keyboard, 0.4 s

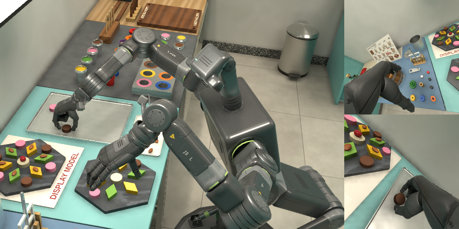R -320 1118 1384, 1 100 0, -100 1 9, 24, tips 15 20 124, 15 73 125, 6 43 74, -10 40 66, -21 39 60. L -83 839 850, 0 100 0, 97 0 26, 96, tips 15 12 123, 21 -106 124, 4 -106 125, -13 -107 122, -28 -104 102. Base. Camera 1139, 4 60 80, 100 -7 0

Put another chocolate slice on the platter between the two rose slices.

R> r6 x7 thumb 0 2 0 index 0 -4 0
